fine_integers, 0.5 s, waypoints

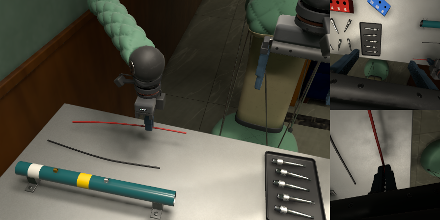R 799 -307 903, 0 0 -100, -98 -19 0, 4. L 893 24 1192, 0 0 -100, 0 -100 0, 110. Camera 1381 -28 1515, -70 -28 -65, -37 93 1
79898,-30717,90267,-24234,19970,-13,378,89287,2373,119244,-31384,-4,16,11000

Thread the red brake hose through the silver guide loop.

86362,-34372,97052,-24215,20136,-227,0,89273,2402,119258,-31397,-4,4,11000
